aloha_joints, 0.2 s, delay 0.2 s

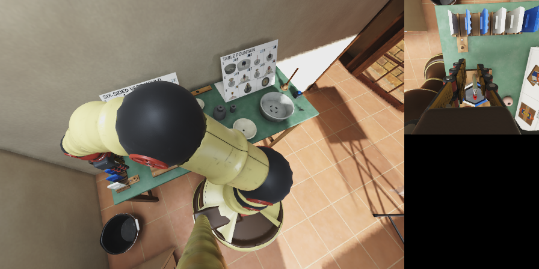R joints -62 12 28 93 -1 46 -37, 292 497 195, 1 0 -100, 99 16 1, 23. Torso joints 255. Camera 32 182 903, 40 -11 -91, -26 -97 0
[-1.090, 0.216, 0.490, 1.618, -0.009, 0.808, -0.640, 0.18, 0.255]

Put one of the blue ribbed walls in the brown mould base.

[-1.170, 0.401, 0.456, 1.433, 0.005, 0.837, -0.568, 0.18, 0.255]
